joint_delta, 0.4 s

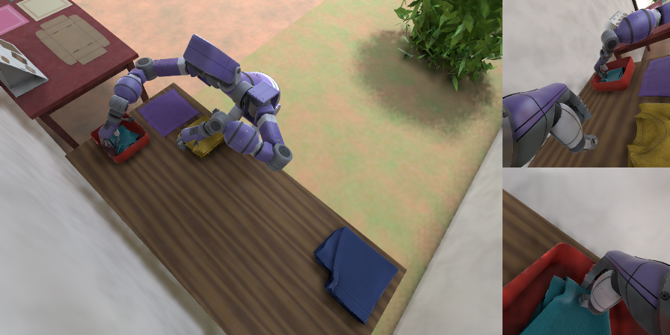R joints 115 52 -71 88 57 -64 38, 684 -266 40, 10 0 -99, 99 0 10, 9, tips 16 40 122, 21 63 124, 4 64 124, -12 62 122. L joints 135 60 -67 129 88 -68 33, 467 93 192, 15 -13 -98, -73 66 -20, 31, tips 15 -24 124, 21 -70 126, 4 -70 125, -12 -70 121. Torso joints 249. Base. Camera 774 669 1196, -37 -26 -89, -67 74 6

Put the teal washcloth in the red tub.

R523494510494520467485506t500495502i500502501m500500501r500498500 L500500500500500500500499t500500500m500500501r500501501
